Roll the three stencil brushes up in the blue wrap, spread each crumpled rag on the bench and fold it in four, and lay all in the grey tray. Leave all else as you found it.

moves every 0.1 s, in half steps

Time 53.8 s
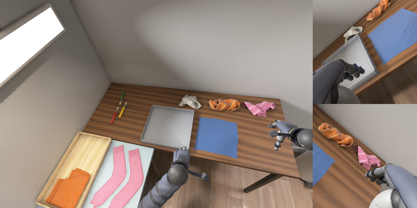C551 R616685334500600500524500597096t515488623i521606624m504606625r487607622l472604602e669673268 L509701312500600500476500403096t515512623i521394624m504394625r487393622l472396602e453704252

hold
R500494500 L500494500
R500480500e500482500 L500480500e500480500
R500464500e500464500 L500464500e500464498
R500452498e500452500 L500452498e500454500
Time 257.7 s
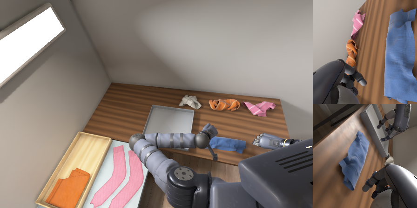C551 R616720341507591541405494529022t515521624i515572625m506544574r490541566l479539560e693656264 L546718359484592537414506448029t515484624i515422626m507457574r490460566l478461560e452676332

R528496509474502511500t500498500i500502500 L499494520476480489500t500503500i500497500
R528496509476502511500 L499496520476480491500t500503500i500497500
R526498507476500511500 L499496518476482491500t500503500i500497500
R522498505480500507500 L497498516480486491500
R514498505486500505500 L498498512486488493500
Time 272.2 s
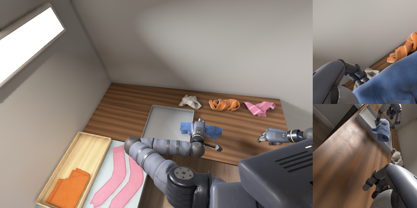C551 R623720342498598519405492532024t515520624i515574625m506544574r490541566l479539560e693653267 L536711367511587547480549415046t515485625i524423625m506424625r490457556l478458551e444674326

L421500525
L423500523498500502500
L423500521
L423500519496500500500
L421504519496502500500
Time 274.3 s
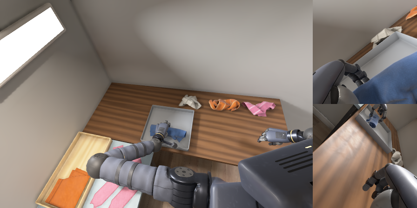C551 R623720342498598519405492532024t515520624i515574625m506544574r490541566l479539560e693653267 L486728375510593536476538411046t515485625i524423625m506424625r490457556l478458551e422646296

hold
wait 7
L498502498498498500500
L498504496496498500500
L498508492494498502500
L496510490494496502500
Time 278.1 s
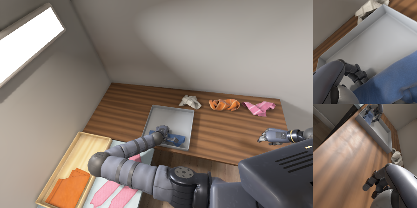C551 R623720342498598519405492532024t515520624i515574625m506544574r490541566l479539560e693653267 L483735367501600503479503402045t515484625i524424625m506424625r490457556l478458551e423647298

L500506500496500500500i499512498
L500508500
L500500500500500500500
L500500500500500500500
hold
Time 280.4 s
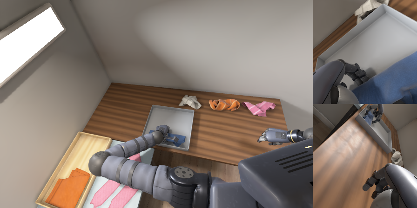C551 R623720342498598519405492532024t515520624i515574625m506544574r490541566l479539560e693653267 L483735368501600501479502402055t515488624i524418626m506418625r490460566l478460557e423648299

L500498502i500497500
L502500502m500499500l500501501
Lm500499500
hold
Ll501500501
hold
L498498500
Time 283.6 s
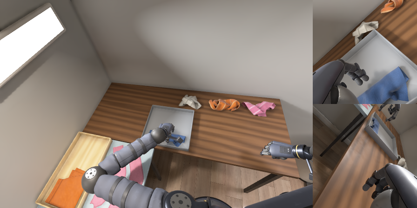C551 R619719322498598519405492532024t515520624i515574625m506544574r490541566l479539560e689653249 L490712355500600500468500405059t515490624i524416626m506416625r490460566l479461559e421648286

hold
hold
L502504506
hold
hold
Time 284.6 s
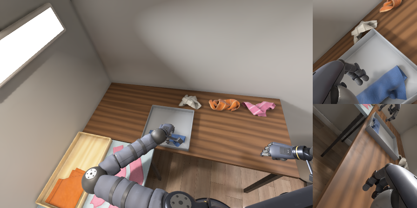C551 R619720322498598519406492532024t515520624i515574625m506544574r490541566l479539560e689653247 L491712356500600500468499405059t515490624i524416626m506416625r490460566l479461559e420648284

R502494510500506502500 L506494504502502500500i500501500m500501500
R501488522498514504500 L516488513504504498500t500499500i500500499m500501500
R503484536496522508500 L525484521504506498500t500494500i500502500m500502500
R502480546496528510500 L531480525506508496500t500497500i500503500m500503500
R500480552496532510500 L537480525508510496500t500494500
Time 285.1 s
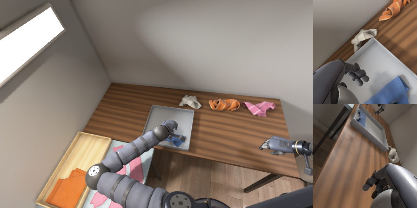C551 R619716331495599516413488548024t515520624i515574625m506544574r490541566l479539560e688653250 L496709361502600504463504407053t515486624i524419625m506419625r490460566l479461559e422650287

R498480554496534510500 L539480525508510496500t500499500i500503500m500503500
R498484554496532510500 L539484527506510496500t500495500
R498486556498532510500 L541488528506510496500t500499500i500503500m500503500
R496490556498532510500 L543490528508508496500t500496500
R496492556498532508500 L543492528508508496500t500501500i500502500
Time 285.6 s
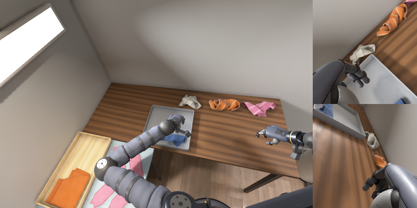C551 R618713345491599514433483572024t515520624i515574625m506544574r490541566l479539560e686653258 L507705368505599510456511411044t515482624i524422625m506423625r490460566l479461559e426655295

R494496556500532508500e487502538 L543496528508510496500t500501500
R494500558502532506500 L545498528508512496500t500501500
R492502558506532504500 L547502528506514496500
R488502560508534504500 L549502528506514496500
R486504562510534504500 L551504528506514496500
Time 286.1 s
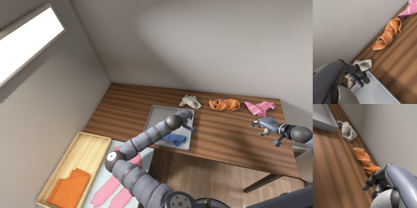C551 R615713361491597521458477588024t515520624i515574625m506544574r490541566l479539560e681657268 L520705376510598515446518418045t515483624i524423625m506423625r490460566l479461559e433660304

R484506561510532502500 L551506528506514496500
R482508563510532502500 L553510528504514496500
R480510565510534502500 L555512528504514496500e537514533
R479514567510534502500 L557512528506514496500e539514533
R480516565510532502500 L555512526506512496500e541516532
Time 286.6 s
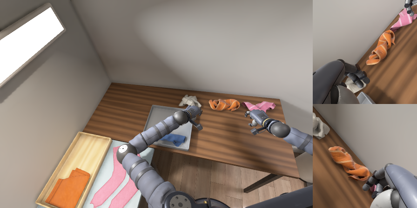C551 R611715377496595530483470594024t515520624i515574625m506544574r490541566l479539560e671668279 L533707383515597517437523426045t515483624i524423625m506423625r490460566l479461559e443665314

R482514553508526502500 L547514522504510496500e533516523
R485510539506518500500 L533510515504508496500
R491506520504510500500 L518506509
hold
hold
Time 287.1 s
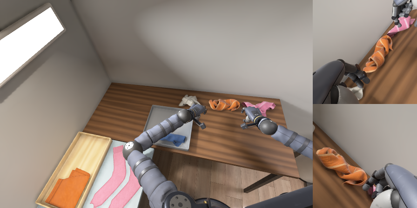C551 R608717386499594534498466594024t515520624i515574625m506544574r490541566l479539560e663674286 L541710387518597519433526430045t515483624i524423625m506423625r490460566l479461559e449668318

hold
R500504504504494500500t500501500
R500510508508488502500t500502500i500498500
R502518512512480502500t500505500i500496500m500500499l500500499
R499522516516474505500t500503500i500498500m501500500
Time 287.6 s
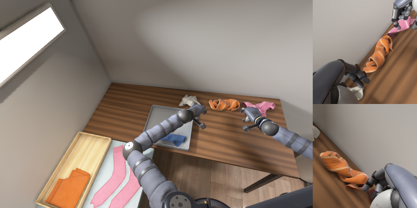C551 R607720388494591540488459591020t515523624i516572625m506544574r490541566l479539560e663676284 L541710387518597519434526430045t515483624i524423625m506423625r490460566l479461559e449668317

R499524518516472505500t500505499i500496499
R499524518518472505500t501510498i501490498m500500497r500500497l500501498
R499522520518472505500t500501500i500499500m499500500r500499500l500500501
R497524520518470507500t500506499i500495499m500500499r500500499l500500499
R497522520518470507500t499497501i499503501m500500502r500500502l500500501
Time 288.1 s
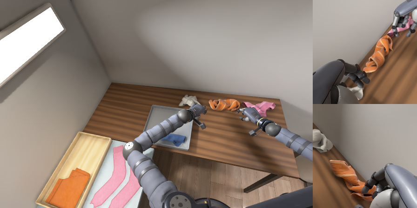C551 R606726394477584550468445577010t515529623i516566624m506544573r490540565l479539559e662678284 L541710387518597519434526430045t515483624i524423625m506423625r490460566l479461559e449668317

R497522520518472505500t500505499i500495499m500500499r500501499l500500499
R495520524516476505500t500497501i499501501m500500501r500500501l500500501
R493522526512480506500t500502500i500498500
R493522526510484506500t501508498i501493498m500500499r500500498l500500499
R493520524508486504500t500500501i500500501m500500501r500500501l501500500
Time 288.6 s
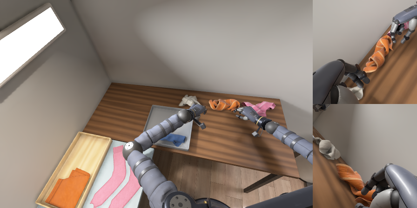C551 R605732401463576554457435563004t516534623i516562624m506544573r490540565l478539559e654679291 L541710387518597519434526430045t515483624i524423625m506423625r490460566l479461559e449668317

R495514524506490504500t500503500i500498500m500500499r500500499l501500499
R497506524t499494502i499504502m500500502r500500502l500500501
R497502524l500500501
R497498524500500500500
R499498522
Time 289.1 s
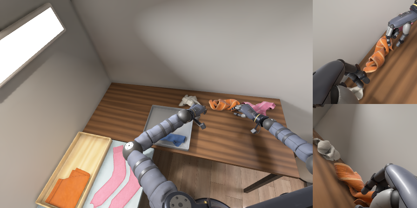C551 R603733407460574554456433560011t515528625i515566626m506543574r490540566l479539560e643679298 L541710387518597519434526430045t515483624i524423625m506423625r490460566l479461559e449668317

R501500520
R501500516
R502500512
R502500506
hold
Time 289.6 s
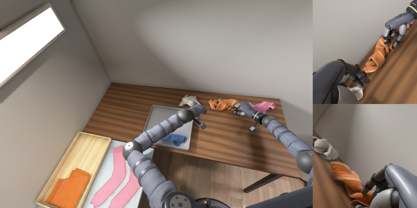C551 R604733410460574554456433560011t515528625i515566626m506543574r490540566l479539560e635679301 L541710387518597519434526430045t515483624i524423625m506423625r490460566l479461559e449668317

hold
Rt500503499i500497499
R500500502t500505500i500495500
R500500504t501508498i501493498m500500499r500500499
R498500504t500503500i500498500m499500500
R500500504t500504499i500495499
R498500504t501513496i502486496m500500498r500500498l500500498
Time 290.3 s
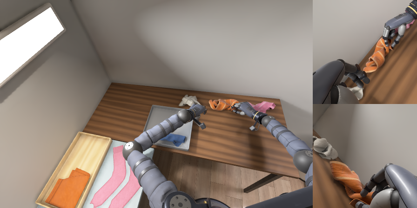C551 R604733411460574554456433560002t515535624i516560625m506543574r490540566l479539560e632679302 L541710387518597519434526430045t515483624i524423625m506423625r490460566l479461559e449668317

Rt503524490i505476489m501500497r500500497
R500500502t503525488i505476487l501500497
Rt503524489i505477488m500500497r500500497
Rm500500497r499500497l501501497
R500500500t503524489m500500497
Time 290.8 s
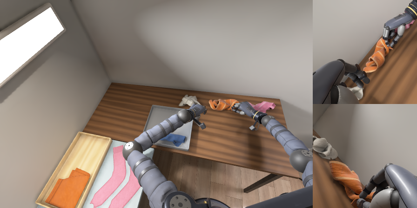C551 R603733411460574554456433560000t516540622i517554623m506544570r490540561l479539556e630679303 L541710387518597519434526430045t515483624i524423625m506423625r490460566l479461559e449668317

Ri505476488m500500497r500500497l500500498
Rm500500497l500500498
Rt503525488m500500497r500501497l500500498
Ri505475487m500500497l500501498
Rm500500497
R500498500t503526488m500501498r500501499l500501499
R498492500m500501498l500501499 L500498496
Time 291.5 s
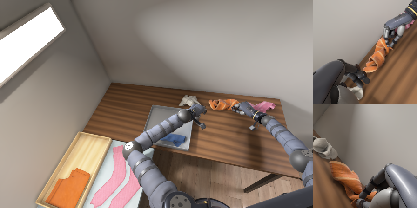C551 R603733412460574554456433560000t516540623i517553624m507544564r490541557l478541552e630679303 L541710387518597519434526430045t515483624i524423625m506423625r490460566l479461559e449668317

R496480498r500501499 L498496494502502498500
R494466496500502500500r499501499l500501499 L498494490504504496500
R492456492r499501499 L499490486506506494500
R490450488500502500500 L499488484506506494500
R491448486 L497488482504506494500
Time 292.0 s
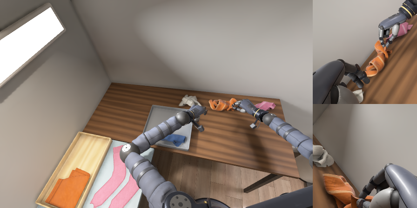C551 R601723410461574554457433561000t516540623i517553624m507545563r490543556l478542551e644675299 L541707384523595522432532434045t515483624i524423625m506423625r490460566l479461559e446667315

R493444484500502500500 L497490480504506494500
R493442482 L497488478506506494500
R495438482502502500500 L497486476506506492500
R495436480502502502500 L499484476506506492500
R497432476502502502500 L499484474506508490500
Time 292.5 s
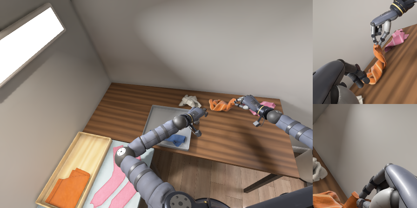C551 R600707405462574556459432561000t516540623i517553624m507545563r490543556l478542551e657667294 L540704378530592526431540440045t515483624i524423625m506423625r490460566l479461559e441667311

R497428470502504502500 L499484468506508490500
R499422466502504502500 L497480462506508490500
R499418462502504502500 L500478460508508490500
R501416460502504502500 L500478460508508488500
R502416458502504502500 L500480458508508488500
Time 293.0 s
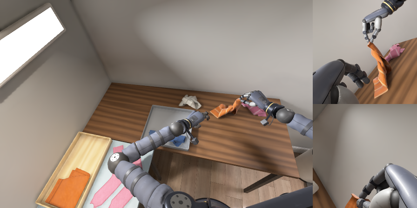C551 R600685395463572559462431561000t516540623i517553624m507545563r490543556l478542551e668658287 L541698368541586530431550448045t515483624i524423625m506423625r490460566l479461559e435665304

R504416458502502502500 L500480460506508490500
R504416458502502502500 L501482462506508490500
R503418460504504500500 L501486464506508490500
R501420460504504500500 L501486466506508488500
R503422460502504502500 L499486468506508490500
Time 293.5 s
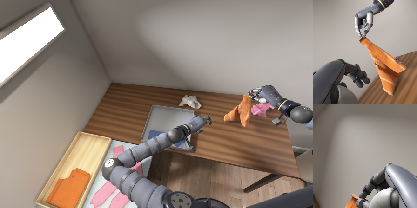C551 R601663385465570562465428560000t516540623i517553624m507545563r490543556l478542551e676645279 L541694358551580532433560457045t515483624i524423625m506423625r490460566l479461559e430664297

R506422458502504502500 L499488468506508490500
R506424458502504502500 L499490470504508490500
R506422458504504502500 L501492470504508490500
R508422456504504502500e513448462 L501490472506508490500
R508426458502504502500e511448462 L499492474506508490500
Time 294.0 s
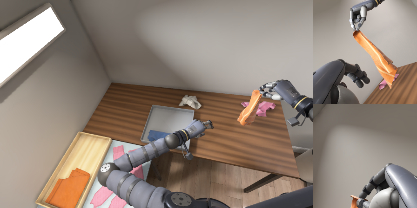C551 R603643373466567566469426560000t516540623i517553624m507545563r490543556l478542551e681633269 L542691351560573532435568465045t515483624i524423625m506423625r490460566l479461559e427664292

R505440464 L499494478504508492500
R505458474502502500500 L501496484502506494500
R504478488
hold
hold
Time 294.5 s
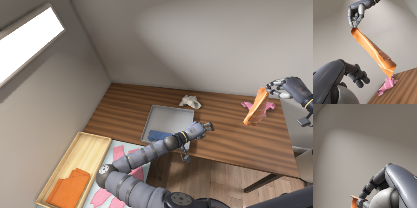C551 R604635369467567567470426560000t516540623i517553624m507545563r490543556l478542551e683627264 L542690348563571531437571469045t515483624i524423625m506423625r490460566l479461559e426663290

hold
hold
hold
hold
hold
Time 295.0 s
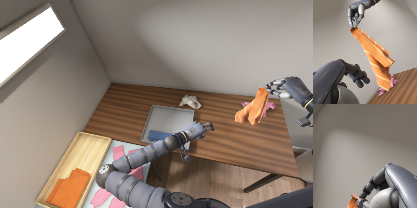C551 R604635369467567567470426560000t516540623i517553624m507545563r490543556l478542551e683627264 L542690348563571531437571468045t515483624i524423625m506423625r490460566l479461559e426663290

hold
hold
hold
hold
hold
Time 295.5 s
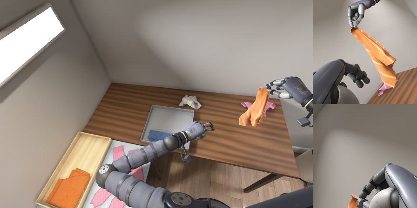C551 R604635369467567567470426560000t516540623i517553624m507545563r490543556l478542551e683627264 L542690348563571531437571468045t515483624i524423625m506423625r490460566l479461559e426663290

hold
hold
hold
hold
hold
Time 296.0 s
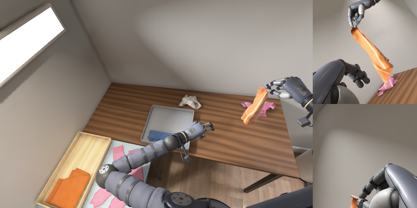C551 R604635369467567567470426560000t516540623i517553624m507545563r490543556l478542551e683627264 L542690348563571531437571468045t515483624i524423625m506423625r490460566l479461559e426663290

hold
hold
hold
hold
hold
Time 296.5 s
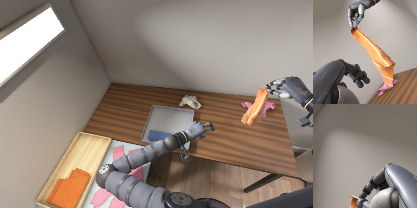C551 R604635369467567567470426560000t516540623i517553624m507545563r490543556l478542551e683627264 L542690348563571531437571468045t515483624i524423625m506423625r490460566l479461559e426663290

hold
hold
hold
hold
hold
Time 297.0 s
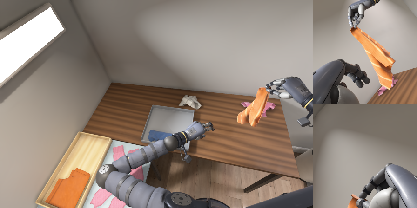C551 R604635369467567567470426560000t516540623i517553624m507545563r490543556l478542551e683627264 L542690348563571531437571468045t515483624i524423625m506423625r490460566l479461559e426663290

hold
hold
hold
hold
hold
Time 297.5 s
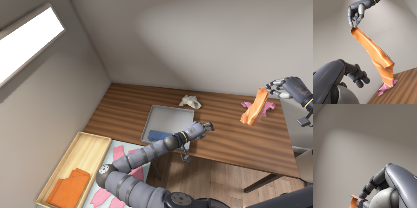C551 R604635369467567567470426560000t516540623i517553624m507545563r490543556l478542551e683627264 L542690348563571531437571468045t515483624i524423625m506423625r490460566l479461559e426663290

hold
hold
hold
hold
hold
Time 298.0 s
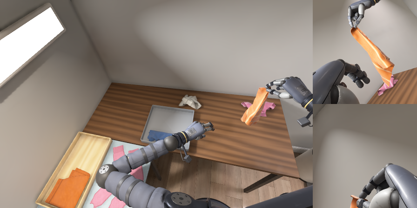C551 R604635369467567567470426560000t516540623i517553624m507545563r490543556l478542551e683627264 L542690348563571531437571468045t515483624i524423625m506423625r490460566l479461559e426663290

hold
hold
hold
hold
hold
